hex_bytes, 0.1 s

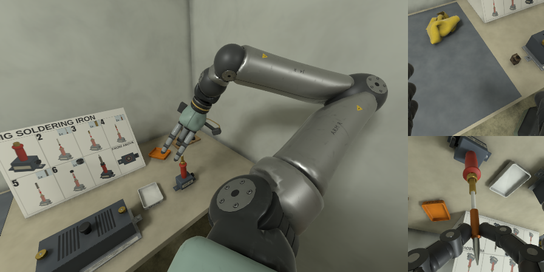R -80 287 442, -45 89 12, -30 -2 -95, 5, tips 0 -13 144, 23 77 145, 0 10 146, -23 82 144. L -575 243 -121, -14 67 73, 99 4 16, 126, tips 0 76 145, 23 -74 147, 0 -74 147, -23 -74 147. Base. Head -67 31. Camera 511, 0 52 86, 100 0 0

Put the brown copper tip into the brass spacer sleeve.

8127FD813800800800FFF800800800800800800800800800800800800800800800800800800000800800800800800800800800800800800800800800800800800
